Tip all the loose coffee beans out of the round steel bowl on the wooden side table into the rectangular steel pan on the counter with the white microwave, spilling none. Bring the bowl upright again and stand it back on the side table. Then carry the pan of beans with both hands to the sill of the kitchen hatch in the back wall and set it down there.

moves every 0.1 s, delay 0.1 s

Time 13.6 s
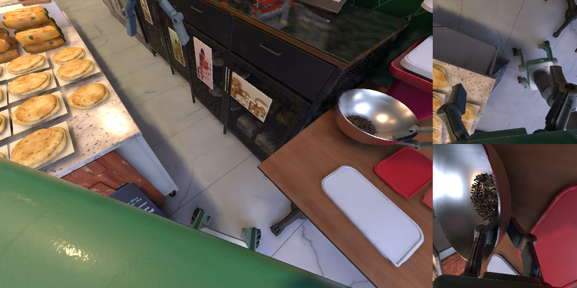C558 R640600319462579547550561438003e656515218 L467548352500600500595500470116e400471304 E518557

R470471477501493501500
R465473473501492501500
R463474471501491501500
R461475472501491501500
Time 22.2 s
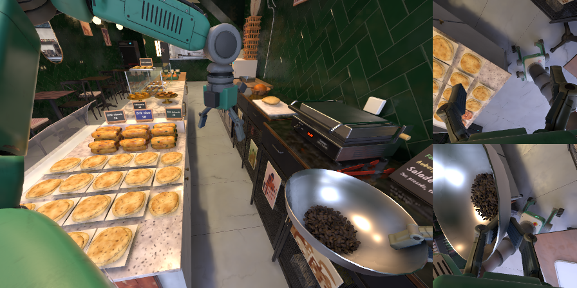C532 R584579288449578535565562456003e636500197 L504556354500600500582500443116e426479328 E535532

B563508528
B561508527
B554506524
B543504519
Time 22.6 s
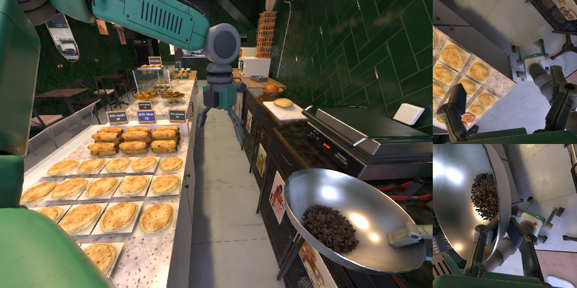C532 R583579287449579535565562456003e635499196 L503557353500600500582500443116e425479326 E535532

B529502514
B514501507
B509499508
B516497517
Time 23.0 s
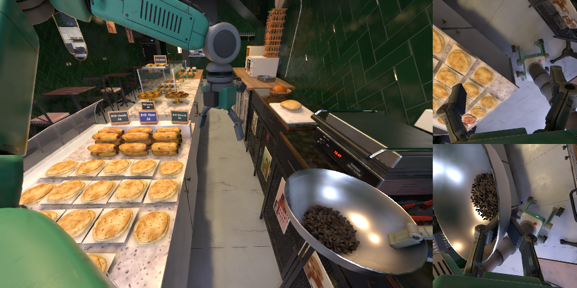C533 R583579287449579534565562456003e635499194 L503557352500600499582500443116e425479325 E535532

B531495532
B544494544
B555494554
B562493561
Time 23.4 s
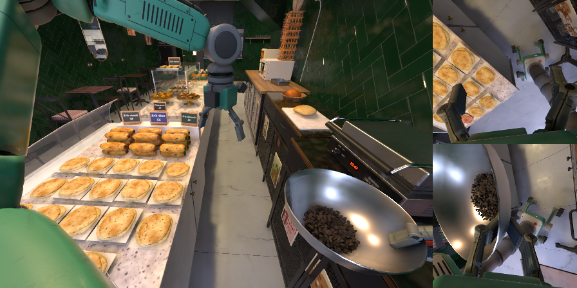C532 R584579288449578535565562456003e634499192 L504556354500600500582500443116e426479326 E535532

B566493565
B565493565
B561494562
B554494555
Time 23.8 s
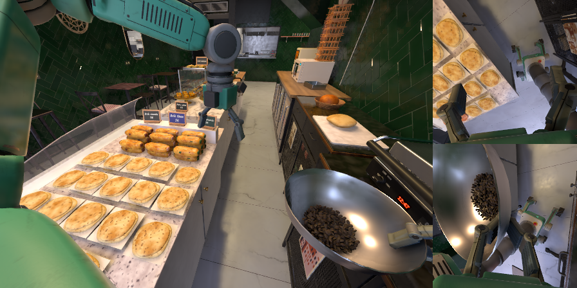C532 R583579288449578535565562456003e632499191 L503556353500600500582500443116e425479326 E535532

B544494545
B532496532
B518497518
B509499508
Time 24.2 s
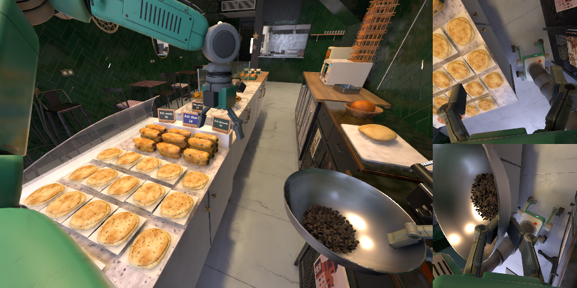C532 R583579287449579534565562456003e634499195 L503557353500600500582500443116e424479325 E535532

B512500508
B525501515
B540501524
B552501531
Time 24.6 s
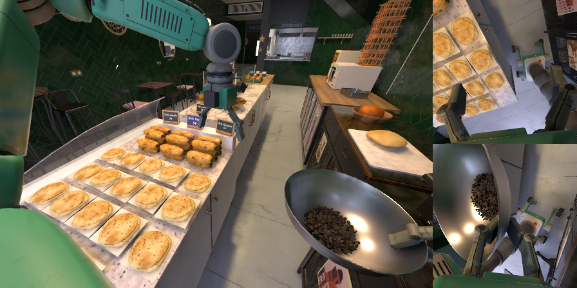C532 R584578288449578536565562456003e635499195 L504556353500600501582500443116e426479327 E535532

L501502505 B561502536
B565502539
B564503539
B560502536
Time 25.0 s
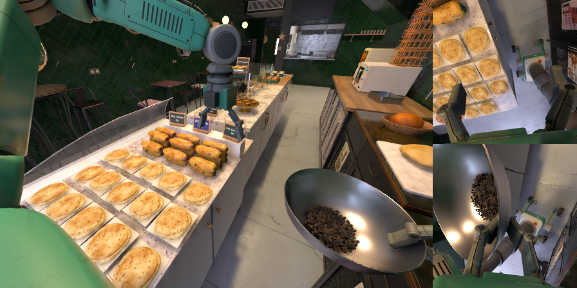C532 R583579288448578535565562456003e633499192 L503557353500600500582500443116e424479325 E535532

B553502531
B542501525
B529501518
B514500509
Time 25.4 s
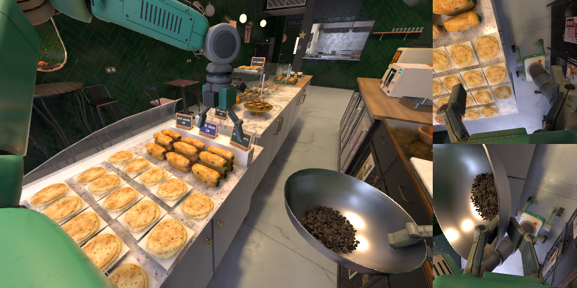C532 R583579287448579534565562456003e635499194 L503557353500600499582500443116e424479325 E535532

hold
hold
hold
hold
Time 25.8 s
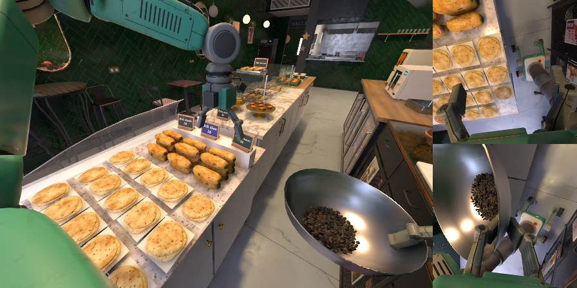C532 R583579287449578535565562456003e636499196 L503556353500600500582500443116e425479327 E535532

hold
hold
hold
hold
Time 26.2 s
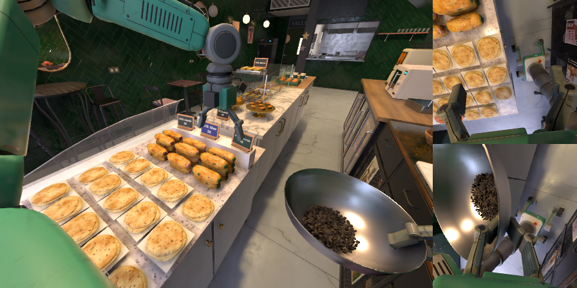C532 R584579287449578535565562456003e636499196 L503557353500600500582500443116e425479326 E535532

hold
E489500
E465502
E432504
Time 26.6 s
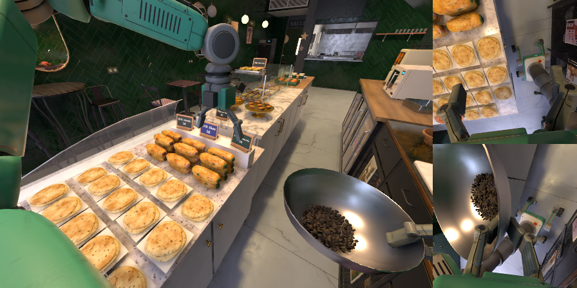C532 R581579290447578533566562458003e637499201 L498557353500600500584500446116e422479323 E533532

E399506
E371507
E352508
E344509
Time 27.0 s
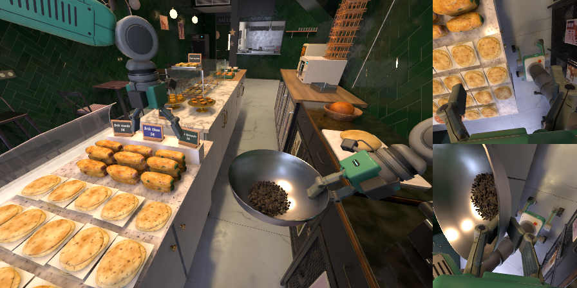C534 R545578320438578506578562493003e635499265 L443556338500600500600500490116e388478277 E506534

E348508
E364508
E391506
E426504
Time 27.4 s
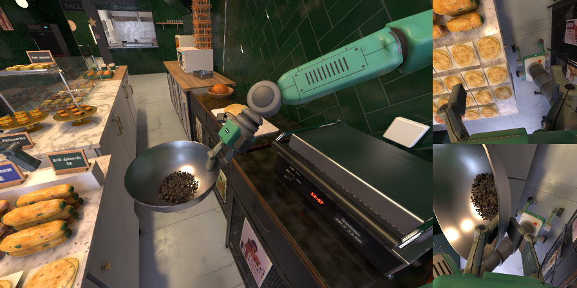C536 R487578329446578470569562537003e592498333 L392555287500600500588500547116e380478205 E472536

hold
R501498499
hold
hold
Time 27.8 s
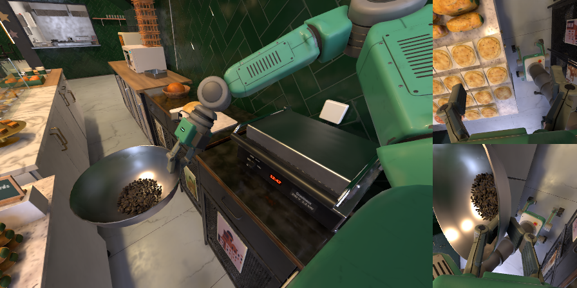C536 R473577326450578463563562547003e577498345 L385555271500600500581500559116e385478189 E464536

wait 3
B501500500
B505500500
B511500500
B517500500
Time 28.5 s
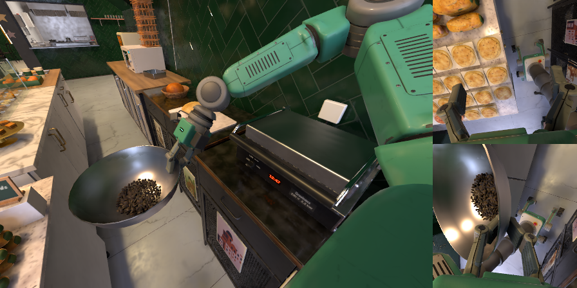C536 R473577326450578463563562547003e576498346 L385555271500600500581500559116e384478190 E464536

B523500500
B529500500
B536500500
B541500500
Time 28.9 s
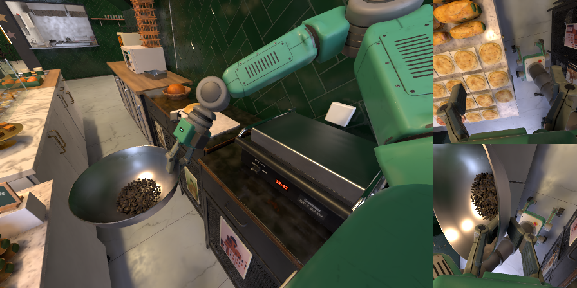C536 R473577326450578463563562547003e575498347 L385555271500600500581500559116e383478191 E464536

B546500500
B550500500
B555500501
B559500501
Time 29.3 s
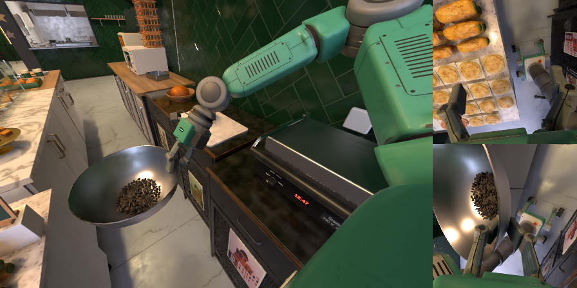C536 R473578326450578463563562547003e575498348 L385555271500600500581500559116e383478191 E464536

B563500500
B567500500
B570500500
B573500500
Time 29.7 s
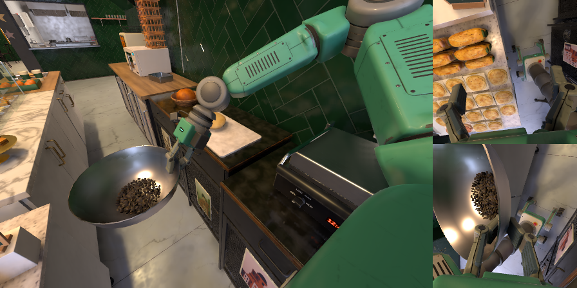C536 R473577326450578463563562547003e574498348 L385555271500600500581500559116e382478192 E464536

B575500500
B576500500
B577500501
B578500501
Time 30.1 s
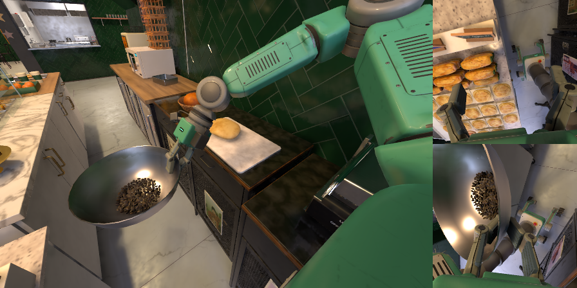C536 R473578326450578463563562547003e574498348 L385555271500600500581500559116e382478192 E464536

B579500500
B579500500
B578500500
B577500500
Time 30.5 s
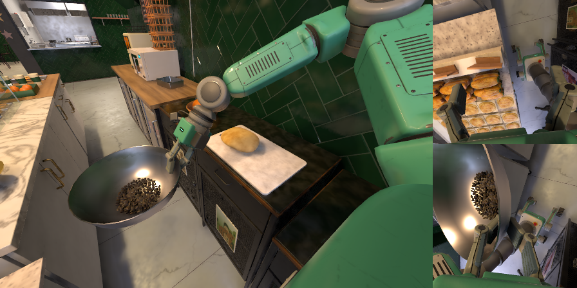C536 R473577326450578463563562547003e577498345 L385555271500600500581500559116e385478189 E464536

B576500500
B573500501
B570500501
B567500500
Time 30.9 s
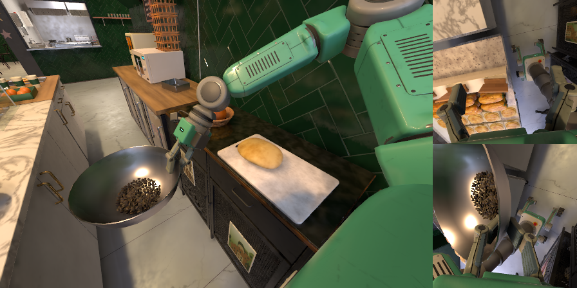C536 R473578325450578463563562547003e575498347 L385555271500600500581500559116e383478191 E464536

B565500500
B561500500
B557500500
B552500500
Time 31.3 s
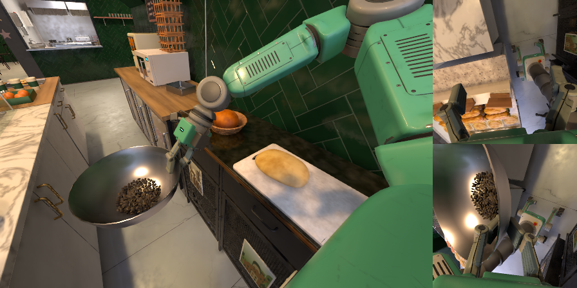C536 R473578325450578463563562547003e575498347 L385555271500600500581500559116e383477190 E464536

B547500500
B542500500
B536500500
B531500500
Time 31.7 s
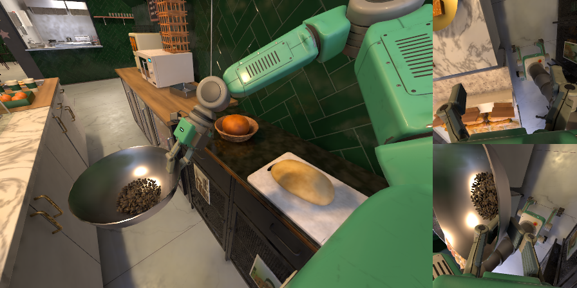C536 R473578325450578463563562547003e576498346 L385555271500600500581500559116e384477190 E464536

B525500500
B520500500
B513500500
B507500500
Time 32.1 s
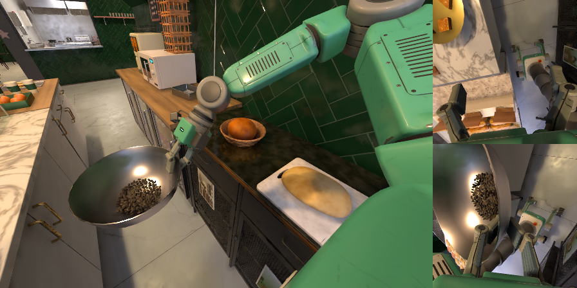C536 R473578325450578463563562547003e577498345 L385555271500600500581500559116e385477188 E464536

B503500500
B505500500
B511500500
B517500501
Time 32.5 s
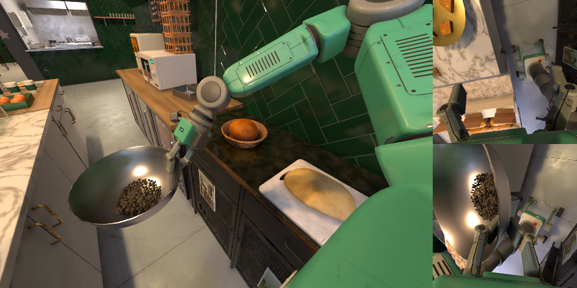C536 R473577326450578463563562547003e576498346 L385555271500600500581500559116e384478190 E464536

B523500501
B529500500
B536500500
B541500500
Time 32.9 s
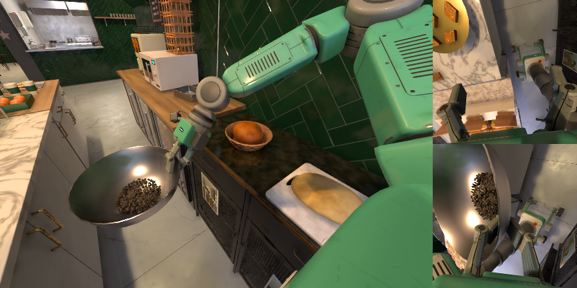C536 R473577326450578463563562547003e575498347 L385555271500600500581500559116e383478191 E464536

B546500500
B550499500
B555499500
B559500500
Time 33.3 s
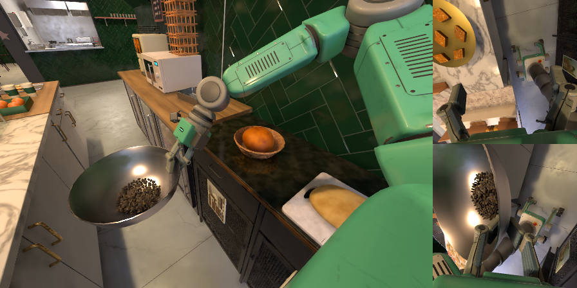C536 R473578326450579463563562547003e575498348 L385555271500600500581500559116e383478191 E464536

B563500500
B566500500
B570500500
B573500501
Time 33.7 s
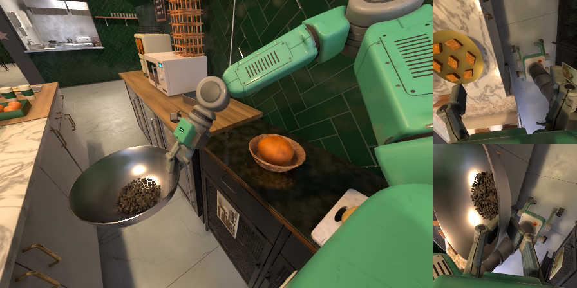C536 R473577326450578463563562547003e574498348 L385555271500600500581500559116e382478192 E464536

B575500501
B576500500
B577500500
B578500500
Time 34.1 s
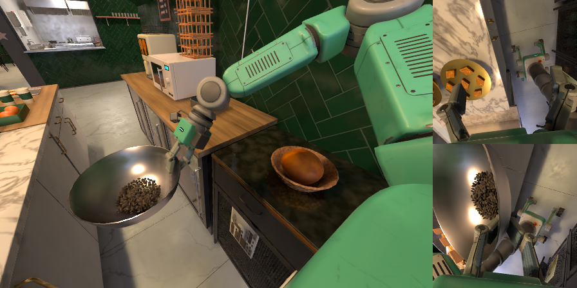C536 R473578326450578463563562547003e574498348 L385555271500600500581500559116e382478192 E464536

B579500500
B579500500
B578500501
B577500501
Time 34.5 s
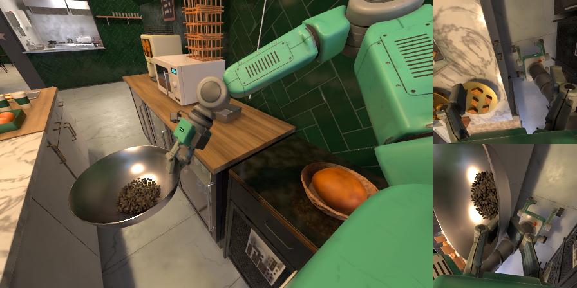C536 R473578326450578463563562547003e574498348 L385555271500600500581500559116e382478192 E464536

B575500500
B573500500
B570500500
B568500500
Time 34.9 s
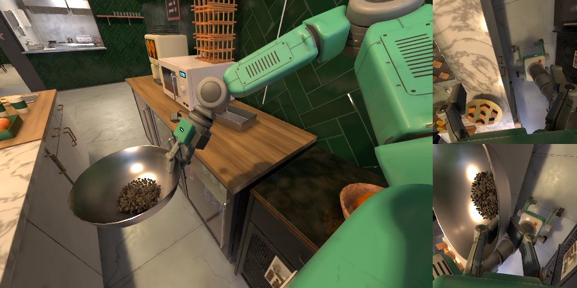C536 R473578326450578463563562547003e575498347 L385555271500600500581500559116e383478191 E464536

B564500500
B561500500
B556500501
B552500501
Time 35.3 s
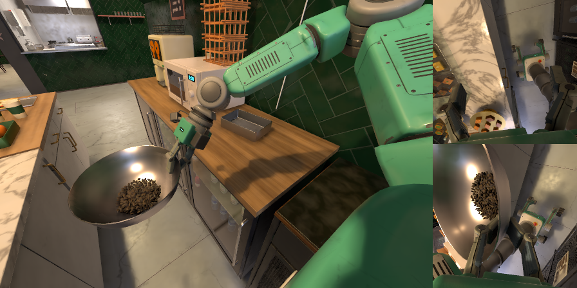C536 R473578325450578463563562547003e575498347 L385555271500600500581500559116e383477190 E464536

B547500500
B542500500
B536500500
B531500500
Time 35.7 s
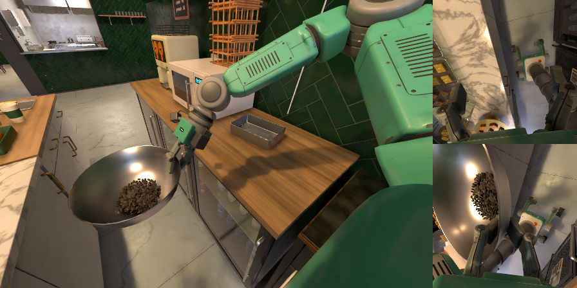C536 R473578325450578463563562547003e577498344 L385555271500600500581500559116e385477188 E464536

B526500500
B520500500
B513500500
B507500500
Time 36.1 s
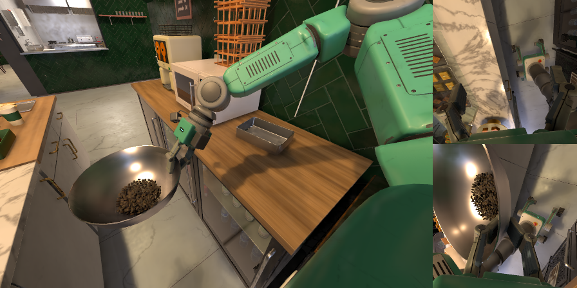C536 R473578325450578463563562547003e577498345 L385555271500600500581500559116e385477188 E464536

hold
hold
hold
hold
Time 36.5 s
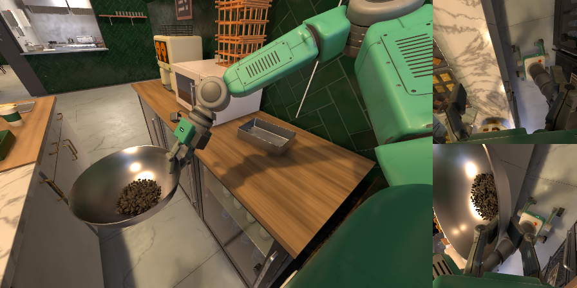C536 R473577326450578463563562547003e577498345 L385555271500600500581500559116e385478189 E464536

hold
R506497503500501500500
R513497507
R523496514501502499500
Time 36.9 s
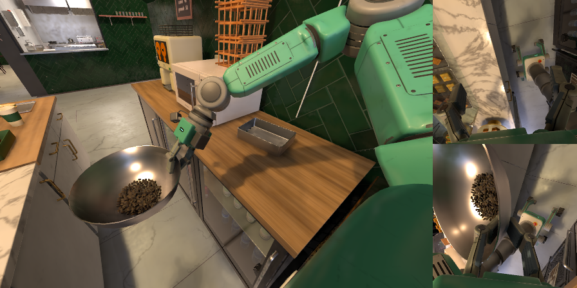C536 R475577327451579464564561547003e579498344 L385555271500600500581500559116e385478189 E464536

R532495521502503498500
R540494528503504496500
R545494532503504495500e536504490
R548494533503505495500e537507489
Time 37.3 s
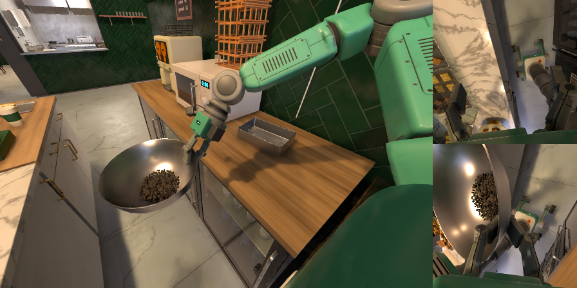C536 R488576336453582468569557546003e592498341 L385555271500600500581500559116e385478189 E464536

R548494534503505495500e536509488
R548494534503505495500e534510488
R548494533503505495500e531511488
R548494533503505495500e528511488
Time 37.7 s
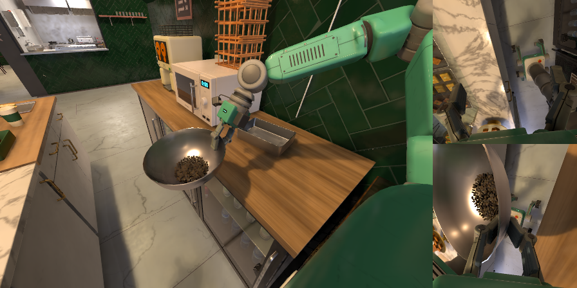C536 R507575350458587475576549543003e607501335 L385555271500600500581500559116e384478189 E464536

R548494533503505494500e524511489
R548493533503505494500e521511490
R548493533503505494500e519510491
R548493533503505494500e516510492
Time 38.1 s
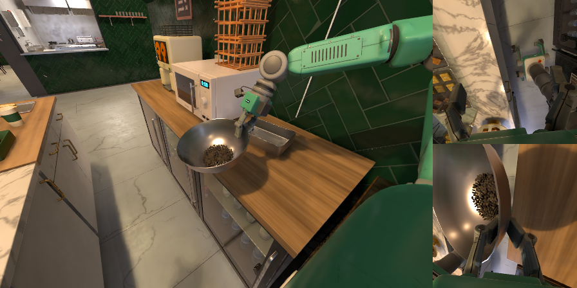C536 R526573365464591482582541540003e617506330 L385555271500600500581500559116e384478189 E464536

R547493533503505494500e512508494
R547493533502506494500e510509496
R548493533502506493500e512519499
R548493533502505493500e511525502
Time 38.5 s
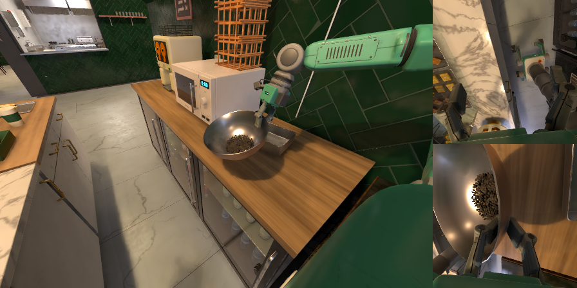C536 R545572379471595487588532535003e623511328 L384555271500600500581500559116e384478189 E464536

R548493533502505494500e507521503
R547492533502505494500e504519504
R547492533503505493500e502520506
R547492533502506493500e499518507
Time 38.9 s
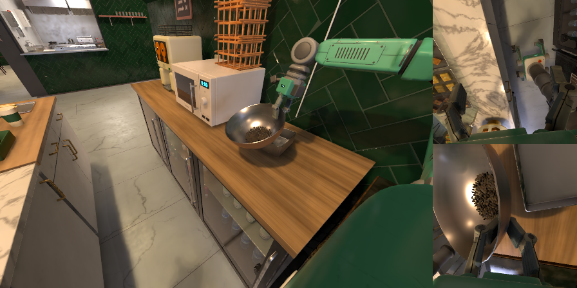C536 R564570393479597491593522529003e625520329 L384555271500600500581500559116e384478188 E464536

R548492533502506493500e494509509
R548492533502505493500e490499509
R547492533502505493500
R546491533502505493500
